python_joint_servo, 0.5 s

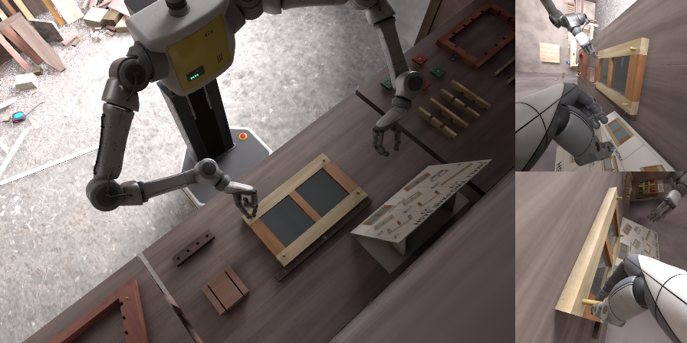R joints 35 56 -85 119 -24 -52 30, 550 -170 60, 71 -30 -64, 37 93 -2, 0, tips 17 41 134, 17 61 135, 7 49 68, -11 46 60. L joints 71 70 -106 76 5 42 9, 719 335 175, 66 -24 -71, 34 94 0, 30, tips 15 -27 134, 25 -73 135, 6 -74 135, -11 -74 131. Torso joints 787. Base. Camera 1029 -380 1388, -40 23 -89, 62 78 -8
right.servo_j([0.619, 0.976, -1.478, 2.082, -0.427, -0.914, 0.521])
right.gripper.move(0.000)
right.move_thumb(0.017, 0.041, 0.134)
right.move_index(0.017, 0.061, 0.135)
right.move_middle(0.007, 0.049, 0.068)
right.move_ring(-0.011, 0.046, 0.060)
left.servo_j([1.238, 1.222, -1.856, 1.321, 0.092, 0.729, 0.148])
left.gripper.move(0.030)
left.move_thumb(0.015, -0.027, 0.134)
left.move_index(0.025, -0.073, 0.135)
left.move_middle(0.006, -0.074, 0.135)
left.move_ring(-0.011, -0.074, 0.131)
torso.move(0.787)
base.move(0.000, 0.000, 0.000)

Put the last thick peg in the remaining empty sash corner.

right.servo_j([0.599, 0.958, -1.474, 2.044, -0.453, -0.893, 0.532])
right.move_thumb(0.018, 0.057, 0.129)
right.move_index(0.020, 0.047, 0.129)
right.move_middle(0.007, 0.048, 0.068)
left.servo_j([1.237, 1.221, -1.856, 1.319, 0.092, 0.730, 0.148])
left.gripper.move(0.031)
left.move_thumb(0.014, -0.026, 0.134)
left.move_ring(-0.011, -0.075, 0.131)
